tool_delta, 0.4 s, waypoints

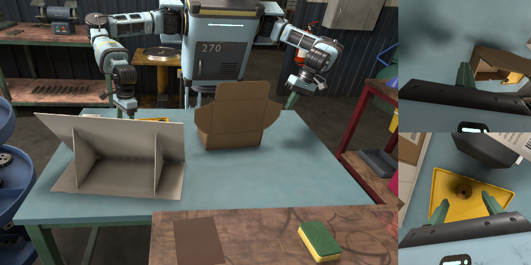R -277 555 915, -8 99 -7, -68 0 73, 77. L 397 451 947, -30 95 -7, -92 -31 -23, 0. Base. Camera 627, 3 53 84, 100 -6 0

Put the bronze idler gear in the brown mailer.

R498499508500500500500 L501499501500500500500 B500500500
